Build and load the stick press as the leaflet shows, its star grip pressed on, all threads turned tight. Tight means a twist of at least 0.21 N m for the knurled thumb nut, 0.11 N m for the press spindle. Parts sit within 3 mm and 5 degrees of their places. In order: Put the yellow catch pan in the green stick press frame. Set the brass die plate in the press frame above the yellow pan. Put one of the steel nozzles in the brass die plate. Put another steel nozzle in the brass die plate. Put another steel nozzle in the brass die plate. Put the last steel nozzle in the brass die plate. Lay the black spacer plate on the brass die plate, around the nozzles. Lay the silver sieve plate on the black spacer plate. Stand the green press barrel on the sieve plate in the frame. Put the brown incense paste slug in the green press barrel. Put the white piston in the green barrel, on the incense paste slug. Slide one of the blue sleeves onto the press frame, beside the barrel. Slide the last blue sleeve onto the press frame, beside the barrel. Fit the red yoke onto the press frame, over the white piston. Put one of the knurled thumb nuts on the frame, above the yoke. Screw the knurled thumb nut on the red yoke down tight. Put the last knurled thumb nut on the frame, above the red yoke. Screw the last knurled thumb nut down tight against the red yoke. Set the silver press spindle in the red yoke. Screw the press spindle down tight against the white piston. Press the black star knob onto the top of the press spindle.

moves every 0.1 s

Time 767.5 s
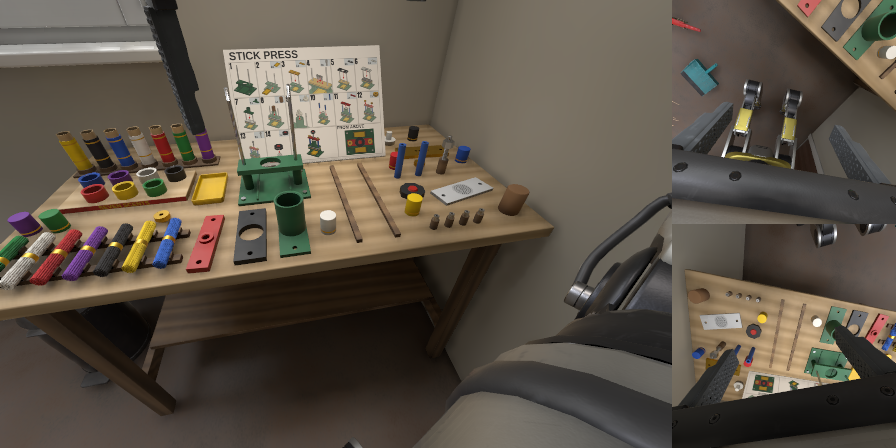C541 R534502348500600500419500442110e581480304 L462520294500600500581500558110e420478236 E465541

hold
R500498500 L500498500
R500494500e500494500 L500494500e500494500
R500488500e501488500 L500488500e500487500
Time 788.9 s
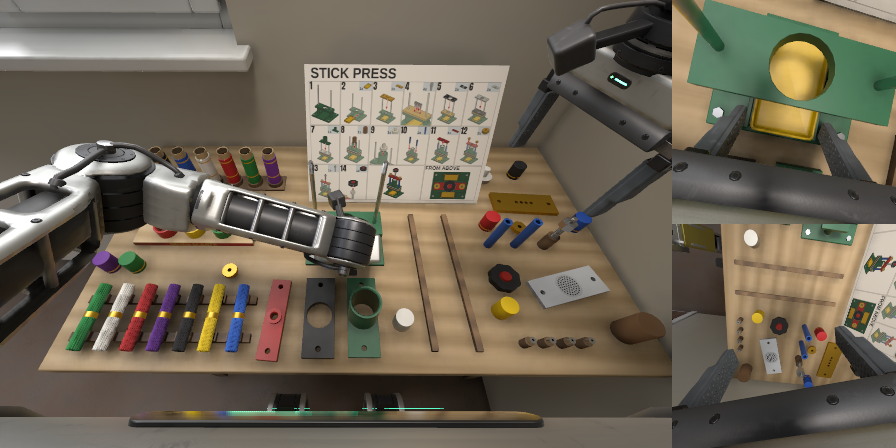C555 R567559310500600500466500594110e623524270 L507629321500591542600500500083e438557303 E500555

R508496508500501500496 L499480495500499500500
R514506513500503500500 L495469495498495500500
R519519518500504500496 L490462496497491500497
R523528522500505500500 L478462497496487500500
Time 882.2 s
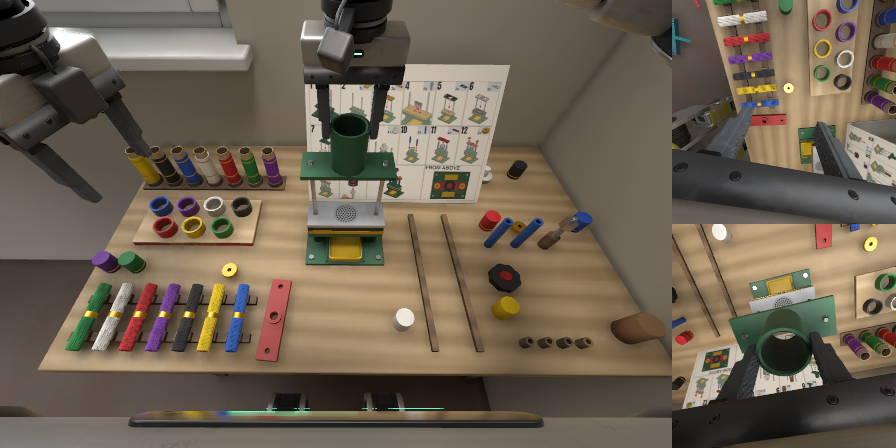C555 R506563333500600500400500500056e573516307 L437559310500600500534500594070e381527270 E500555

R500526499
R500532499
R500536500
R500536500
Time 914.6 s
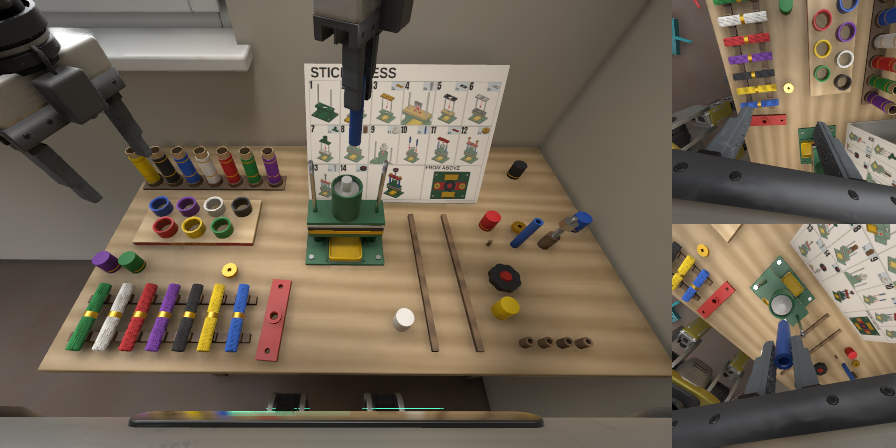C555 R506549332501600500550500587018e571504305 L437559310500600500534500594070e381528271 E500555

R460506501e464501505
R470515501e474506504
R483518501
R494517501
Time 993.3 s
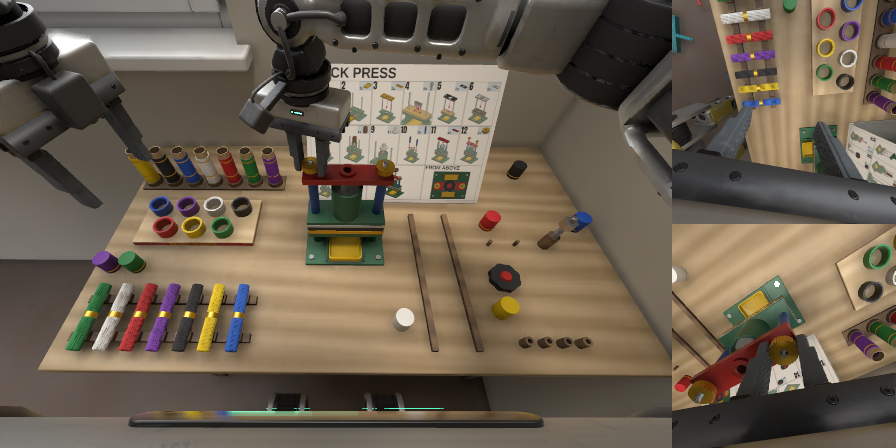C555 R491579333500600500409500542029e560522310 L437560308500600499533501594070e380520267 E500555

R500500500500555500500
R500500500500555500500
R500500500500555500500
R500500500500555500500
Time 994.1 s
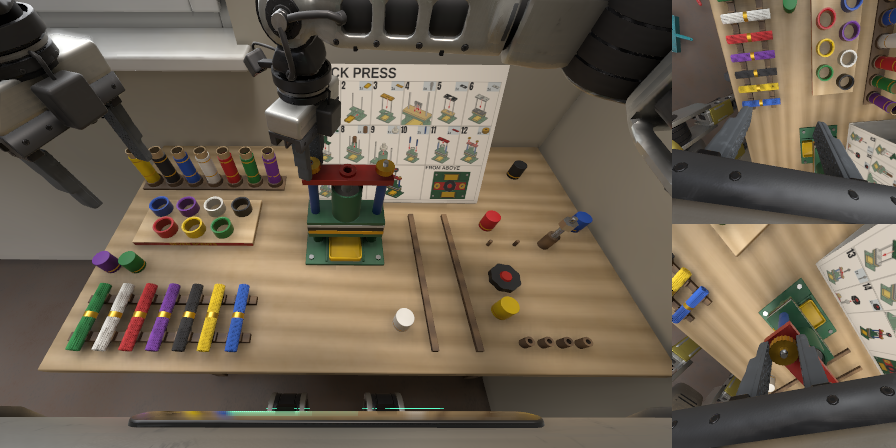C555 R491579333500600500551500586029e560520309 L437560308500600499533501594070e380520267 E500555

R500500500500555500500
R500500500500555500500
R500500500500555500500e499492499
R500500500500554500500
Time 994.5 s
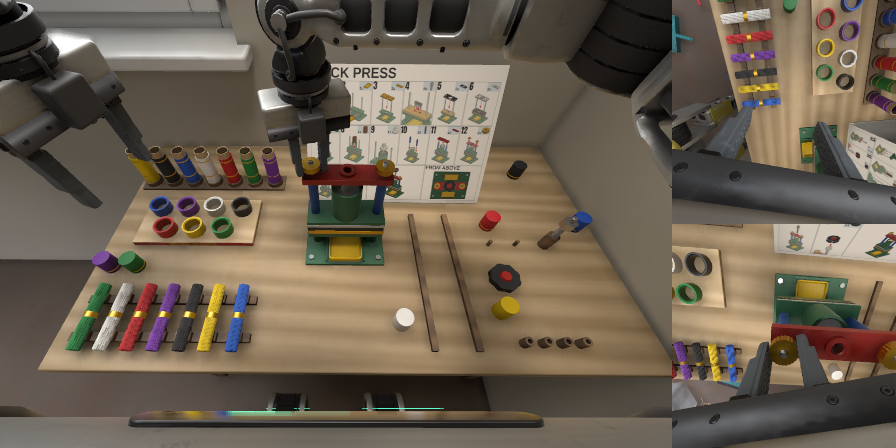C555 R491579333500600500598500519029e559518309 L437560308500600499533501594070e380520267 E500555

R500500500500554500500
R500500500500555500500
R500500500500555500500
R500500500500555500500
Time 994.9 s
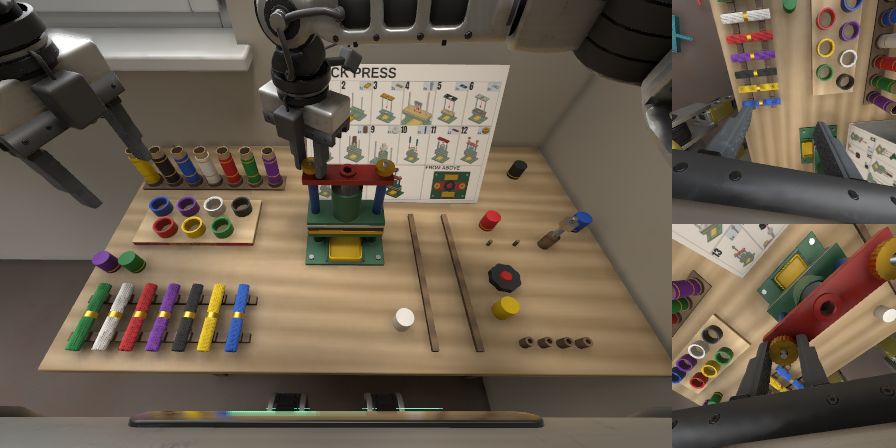C555 R491579333500600500580500440029e559516309 L437560308500600499533501594070e380520267 E500555

R500500500500555500500
R500500500500551500500
R500500500500532500500
hold
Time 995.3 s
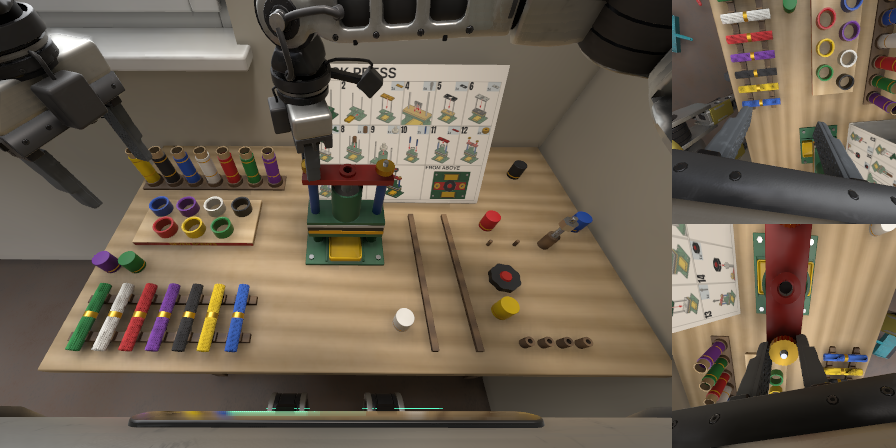C555 R491579333500600500524500403029e559514309 L437560308500600499533501594070e380520267 E500555

hold
hold
R500500500500477500510
R500500500500454500508
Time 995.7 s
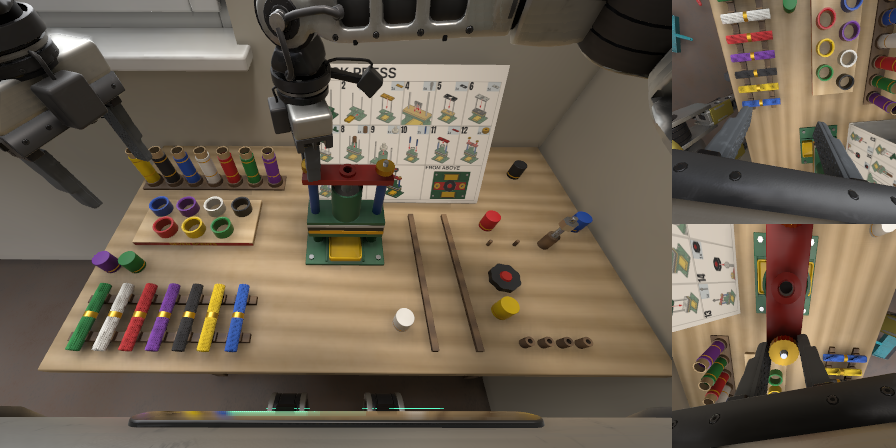C555 R491579333500600500536500407039e559515309 L437560308500600499533501594070e380520267 E500555

R500500500500446500500
R500500500500445500500
R500500500500445500500
R500500500500445500500
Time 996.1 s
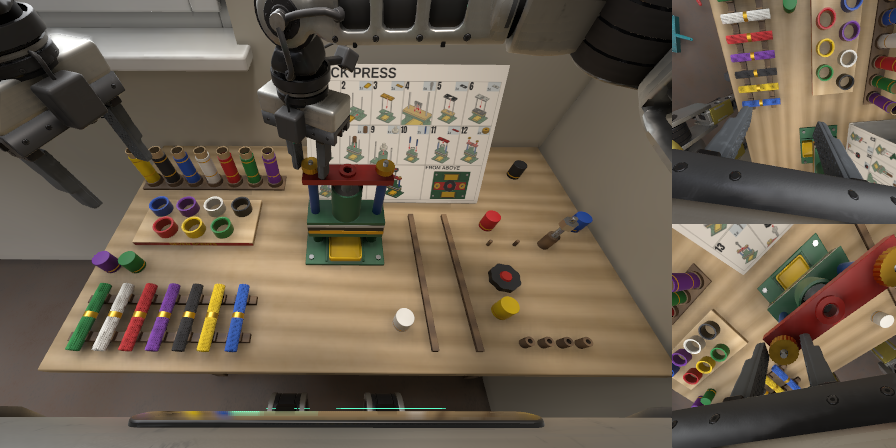C555 R491579333500600500593500464037e559517309 L437560308500600499533501594070e380520267 E500555

R500500500500445500500
R500500500500445500500
R500500500500446500500
R500500500500446500500
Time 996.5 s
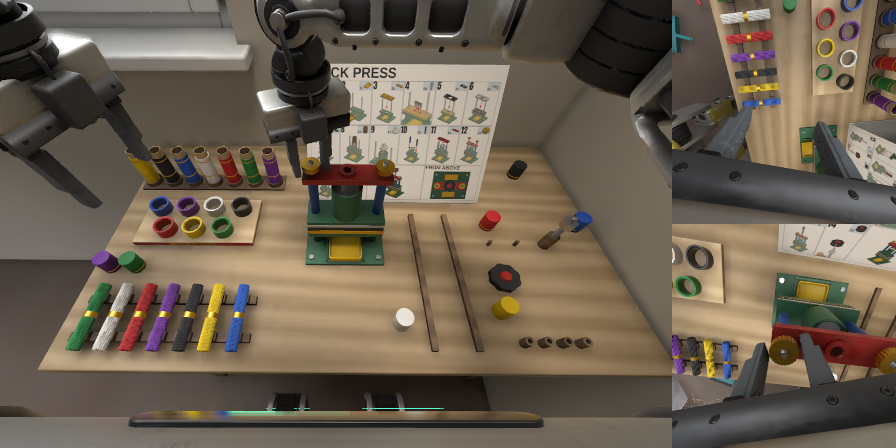C555 R491579333500600500589500545037e559519309 L437560308500600499533501594070e380520267 E500555

R500500500500445500500
R500500500500445500500
R500500500500445500500
R500500500500445500500
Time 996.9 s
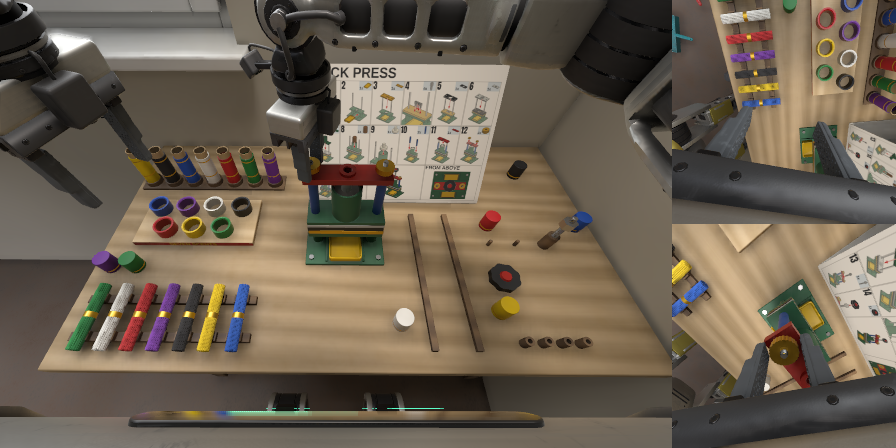C555 R491579333500600500526500596037e560521309 L437560308500600499533501594070e380520267 E500555

R500500500500445500500
R500500500500445500500
R500500500500445500500
R500500500500446500500
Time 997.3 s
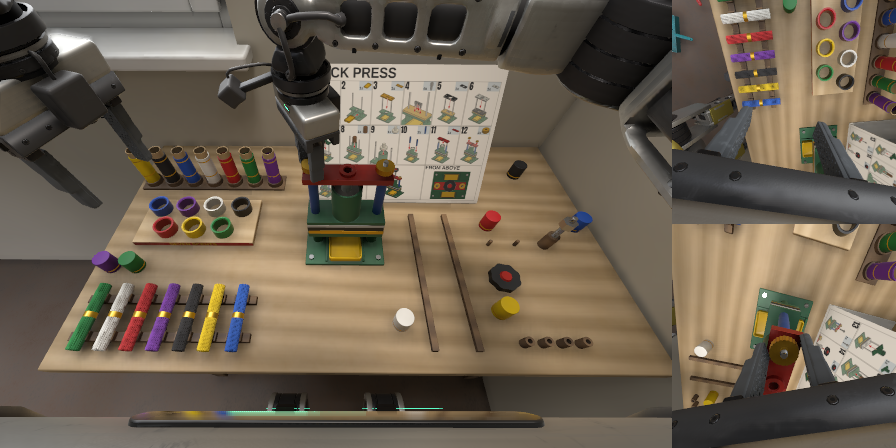C555 R491579333500600500446500584037e560522310 L437560308500600499533501594070e380520267 E500555

R500500500500446500500
R500500500500445500500
R500500500500445500500
R500500500500445500500
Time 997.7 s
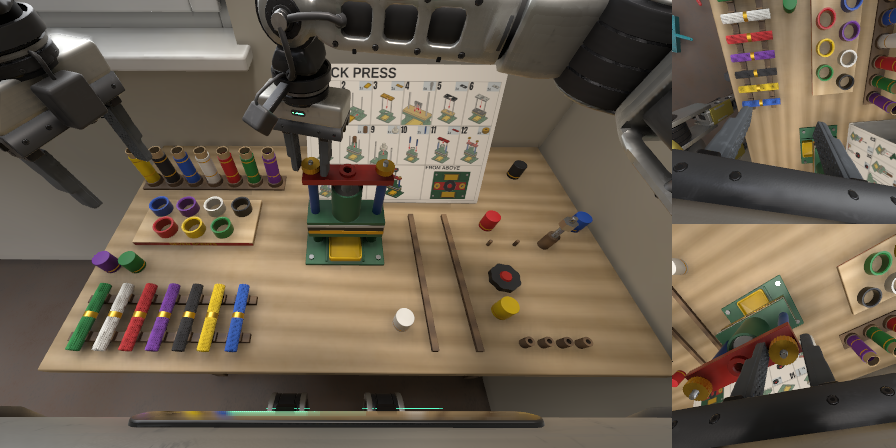C555 R491579333500600500401500516037e560523310 L437560308500600499533501594070e380520267 E500555

R500500500500445500500
R500500500500453500481
R500500500500492500500
R500500500500533500500e499495500
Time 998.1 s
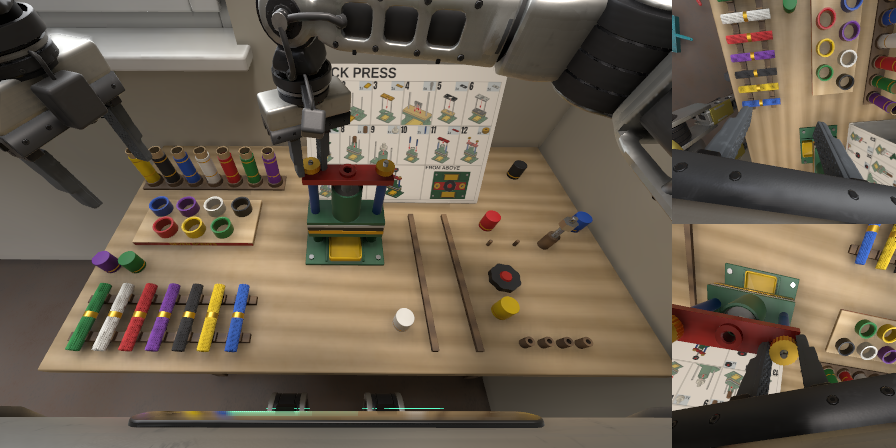C555 R491579333500600500407500464028e560524310 L437560308500600499533501594070e380520267 E500555

R500500500500551500500
R500500500500555500500
R500500500500555500500
R500500500500555500500
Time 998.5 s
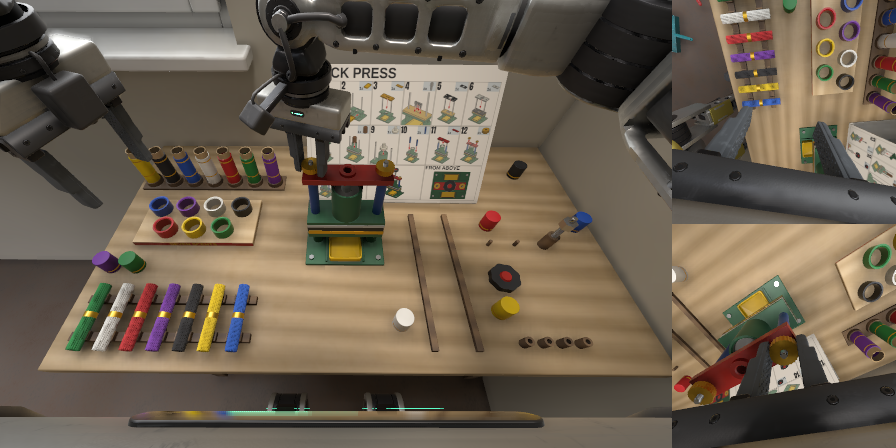C555 R491579333500600500409500542028e560522310 L437560308500600499533501594070e380520267 E500555

R500500500500555500500
R500500500500555500500
R500500500500555500500
R500500500500555500500
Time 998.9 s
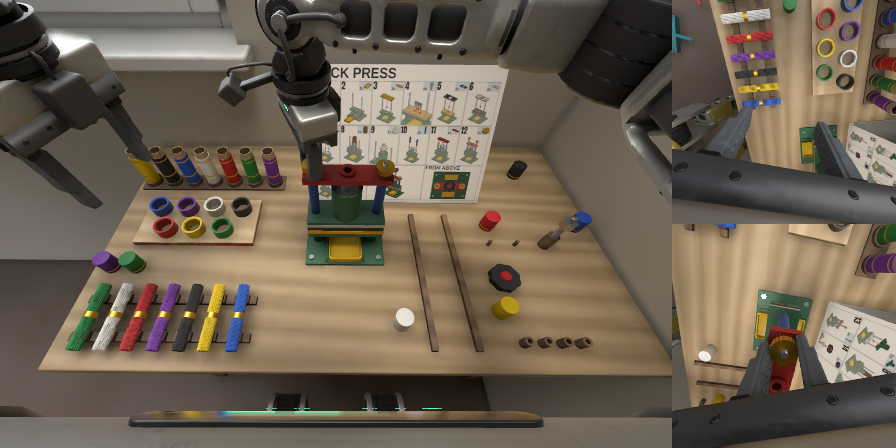C555 R491579333500600500471500596028e560521310 L437560308500600499533501594070e380520267 E500555

R500500500500555500500
R500500500500555500500
R500500500500555500500
R500500500500555501500e499495500
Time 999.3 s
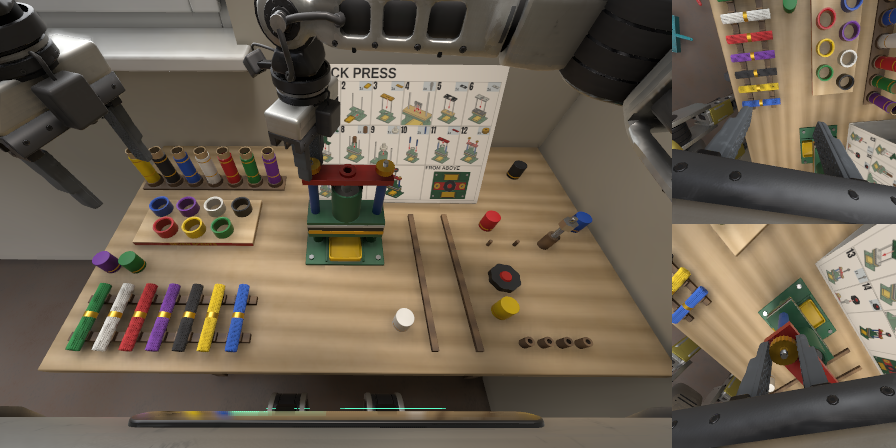C555 R491580333500600500552500586028e559521309 L437560308500600499533501594070e380520267 E500555

R500500500500555501500
R500500500500555500500
R500500500500555500500
R500500500500554501500
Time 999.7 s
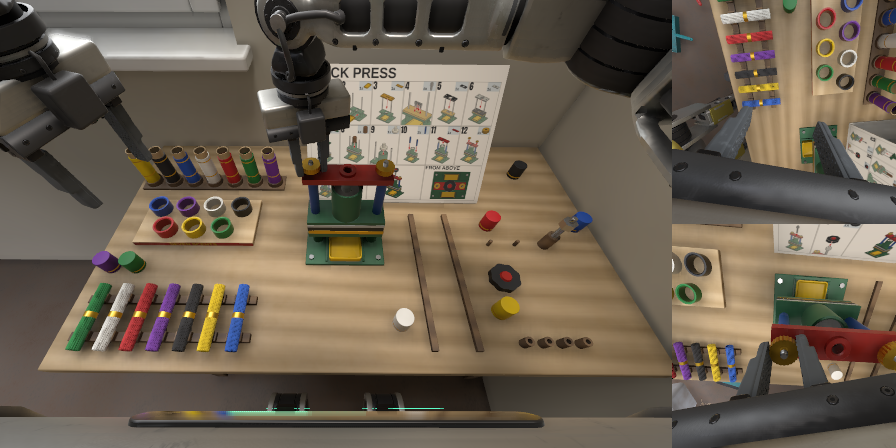C555 R491580333500600500598500519028e559519309 L437560308500600499533501594070e380520267 E500555

R500501500500554500500
R500501500500555500500
R500501500500555501500
R500501500500555501500
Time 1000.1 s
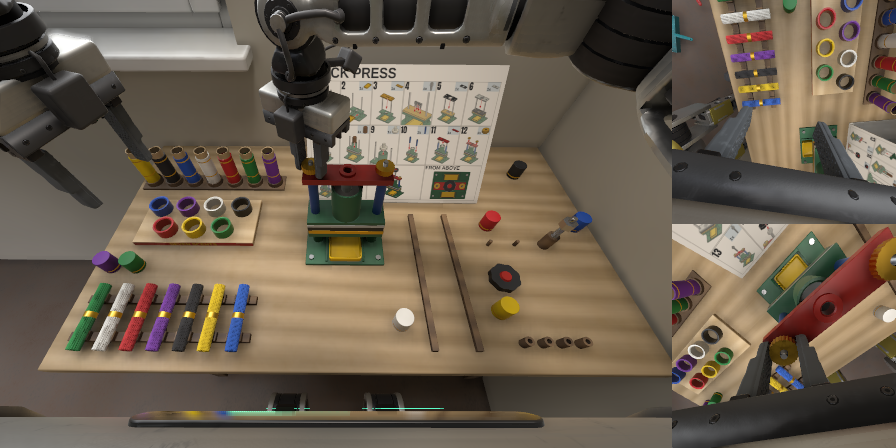C555 R491580333500600500580500440028e559517309 L437560308500600499533500594070e380520267 E500555

R500501500500555500500e498493499
R500501500500551500500
R500500500500532500500
hold
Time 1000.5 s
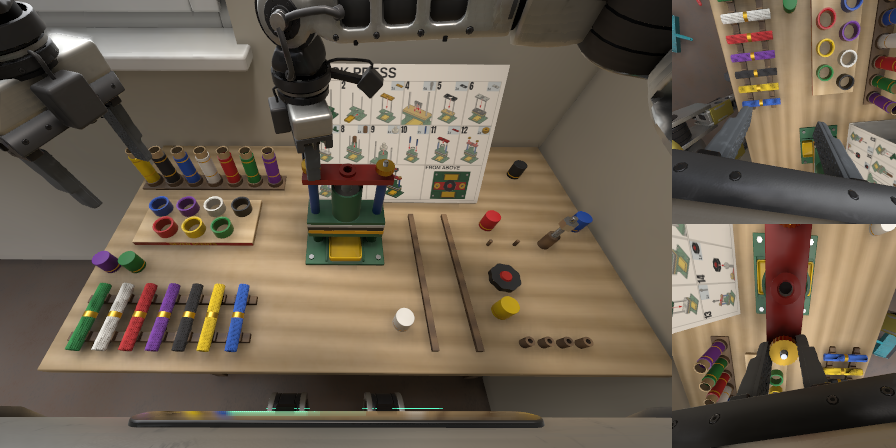C555 R491579333500600500524500403028e559515309 L437560308500600499533501594070e380520267 E500555

hold
R500500500500500500500
R500500500500496500510
R500500500500477500509
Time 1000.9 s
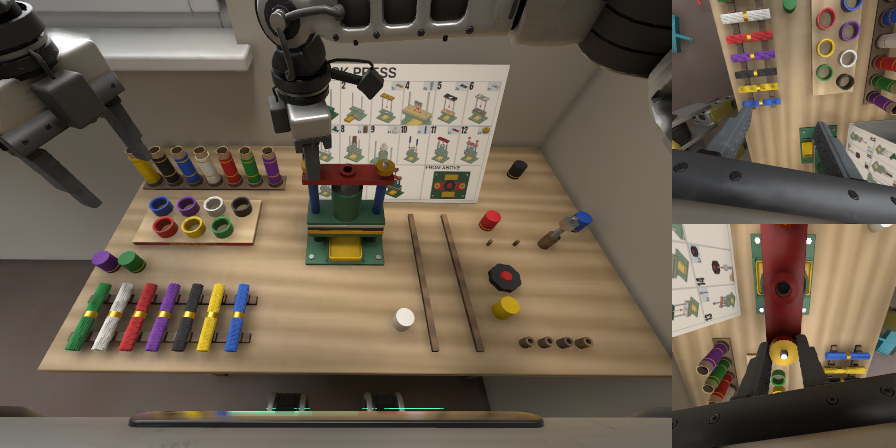C555 R491579333500600500525500403030e559515309 L437559308500600499533501594070e380520267 E500555

R500500500500456500500
R500500500500447500500
R500500500500446500500
R500500500500445500500
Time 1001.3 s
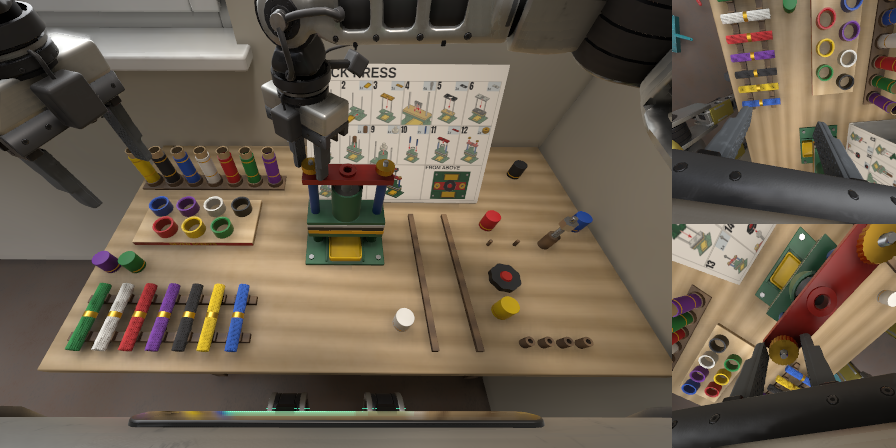C555 R491579333500600500583500445037e559517309 L437560308500600499533501594070e380520267 E500555

R500501500500445500500
R500500500500445500500
R500500500500445500500
R500500500500445500500
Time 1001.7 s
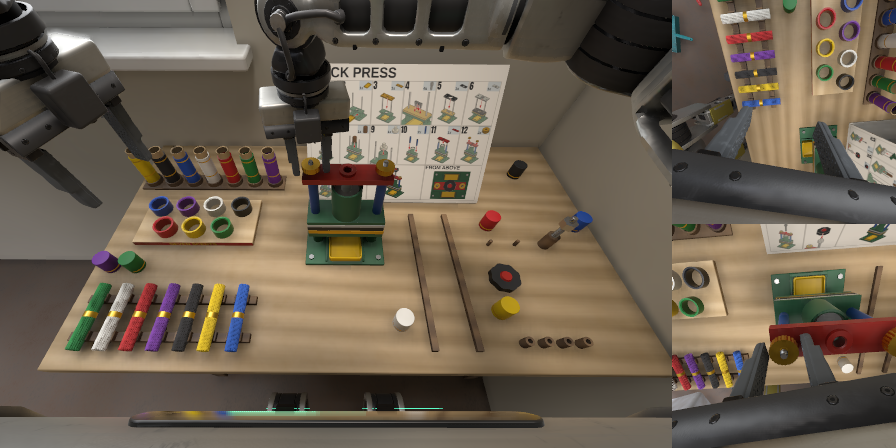C555 R491580333500600500597500526037e559519309 L437560308500600499533501594070e380520267 E500555

R500500500500445500500
R500500500500446501500
R500500500500446500500
R500500500500445500500
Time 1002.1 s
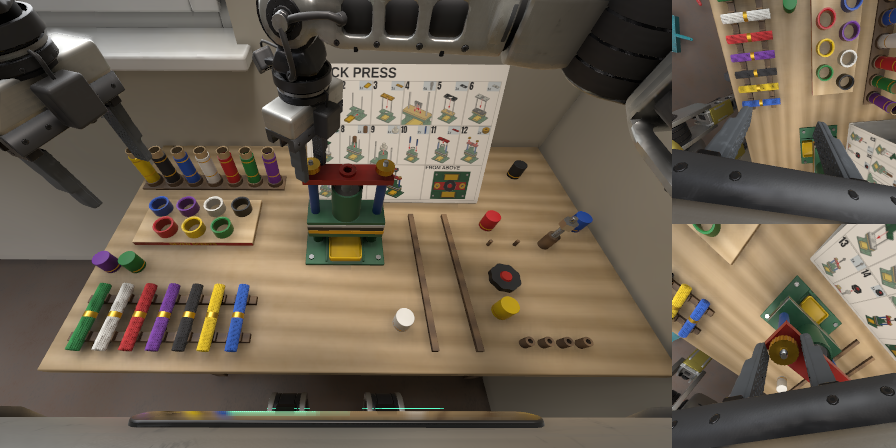C555 R491580333500600500546500589037e560520309 L437560308500600499533501594070e380520267 E500555

R499500500500445500500
R500500500500445500500
R500500500500445500500
R500500500500445500500
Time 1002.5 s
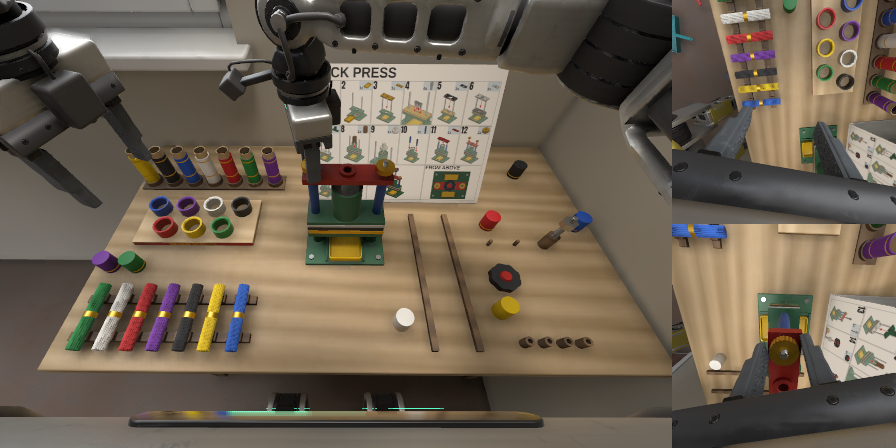C555 R491579333500600500464500593037e560522310 L437560308500600499533501594070e380520267 E500555

R500500500500445500500
R500500500500446500500
R500500500500446500500
R500500500500445500500
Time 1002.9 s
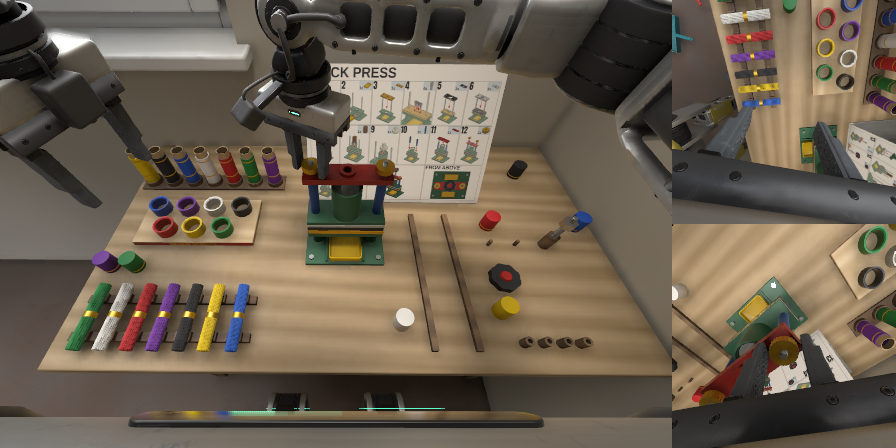C555 R491579333500600500407500537037e560523310 L437560308500600499533501594070e380520267 E500555

R500500500500445500500
R500500500500445500500
R500500500500453500481
R500500500500492500500
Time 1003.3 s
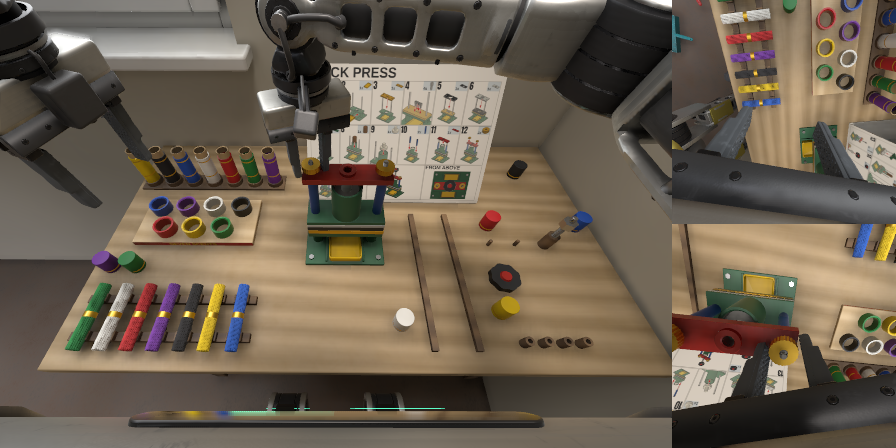C555 R491579333500600500409500459029e560524310 L437560308500600499533501594070e380520267 E500555

R500500500500533500500e499495500
R500500500500551500500
R500500500500555500500
R500500500500555500500
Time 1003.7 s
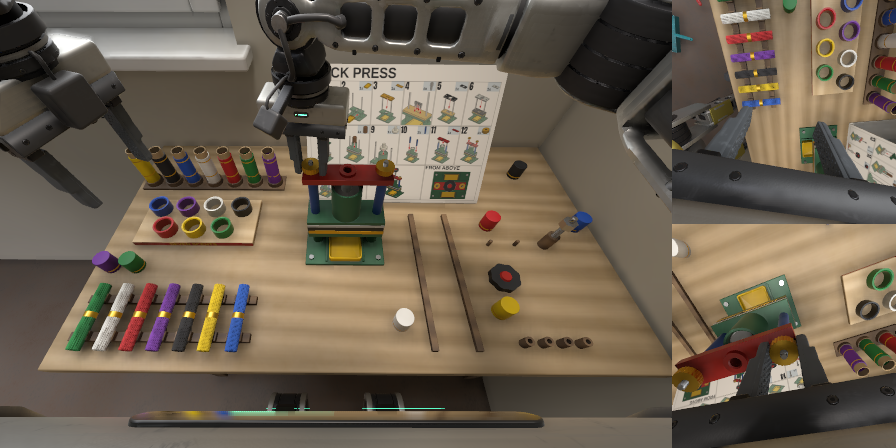C555 R491580333500600500403500522029e560522310 L437560308500600499533501594070e380520267 E500555

R500500500500555500500
R500500500500555500500
R500500500500555500500
R500500500500555500500
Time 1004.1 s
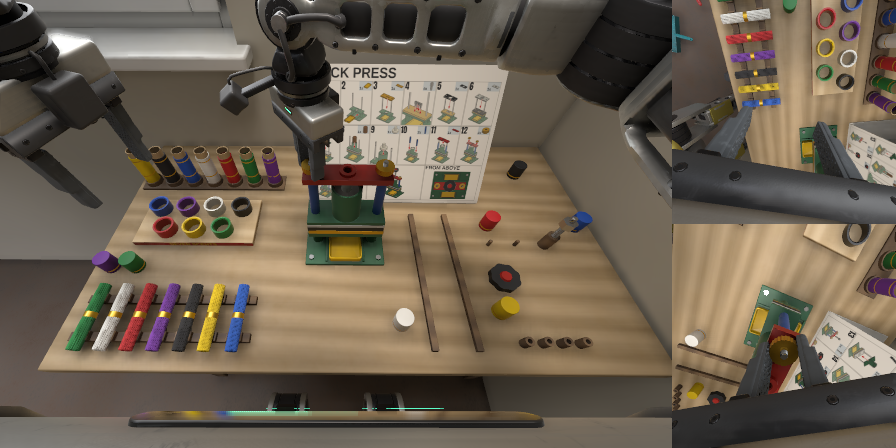C555 R491580333500600500452500587029e560522310 L437560308500600499533501594070e380520267 E500555

R500500500500555500500
R500500500500555500500
R500500500500555500500
R500500500500554500500
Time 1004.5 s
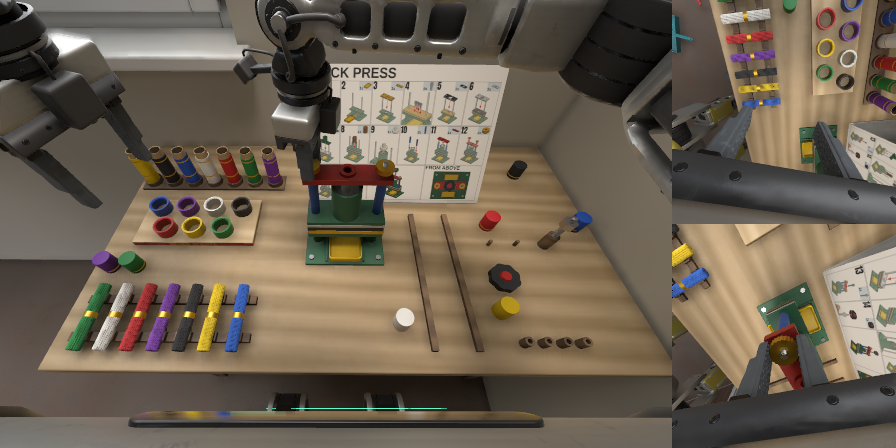C555 R491580333500600500533500595029e560521310 L437560308500600499533501594070e380520267 E500555

R500500500500554500500
R500500500500555500500e501494499
R500501500500555500500
R500501500500555500500
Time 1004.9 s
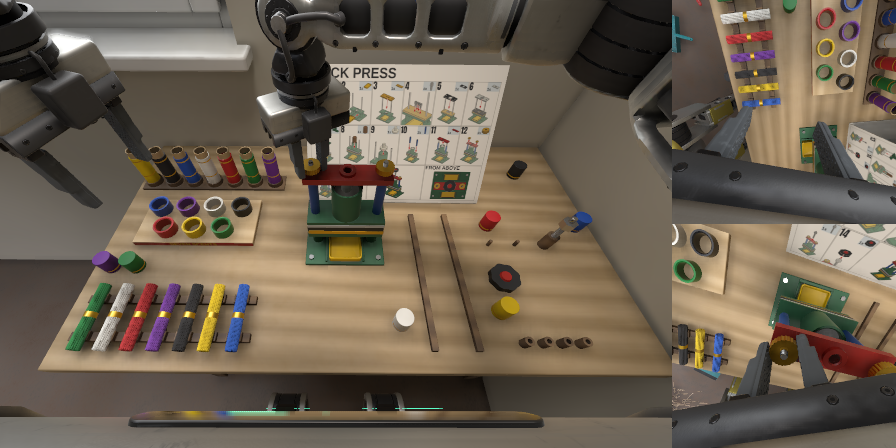C555 R491580333500600500592500539029e559519309 L437560308500600499533500594070e380520267 E500555

R500501500500555500500
R500501500500555500500
R500501500500555500500
R500501500500555500500
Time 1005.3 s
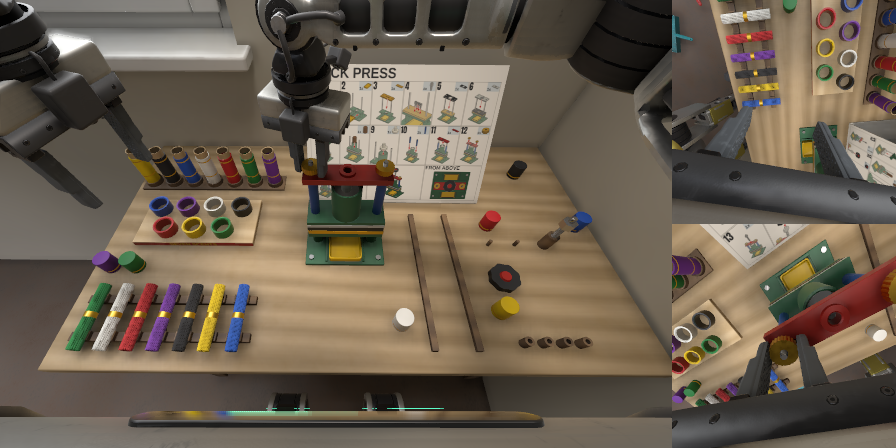C555 R491580333500600500591500458029e559518309 L437560308500600499533501594070e380520267 E500555

R500501500500555500500
R500501500500555500500
R500501500500551500500
R500501500500531500500
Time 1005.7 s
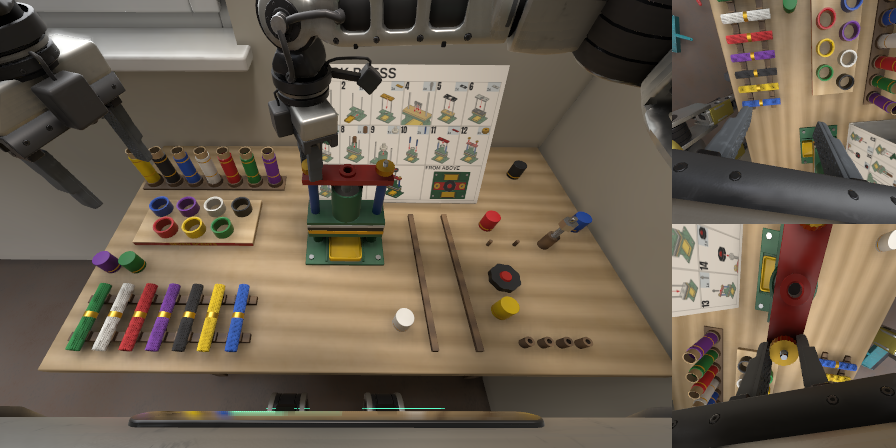C555 R491580333500600500531500405029e559516309 L437560308500600499533501594070e380520267 E500555

R500500500500511500500
hold
hold
R500500500500476500510
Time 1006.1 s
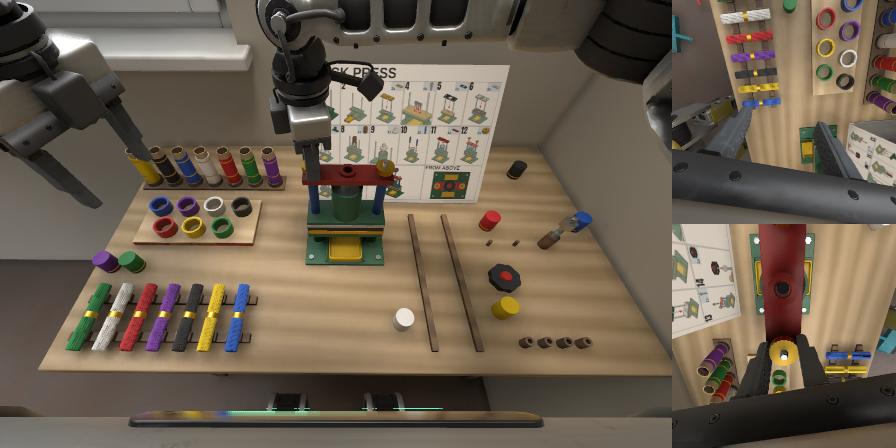C555 R491580333500600500522500402029e559516309 L437560308500600499533501594070e380520267 E500555

R500500500500453500508
R500500500500446500500
R500500500500446500500
R500500500500445500500
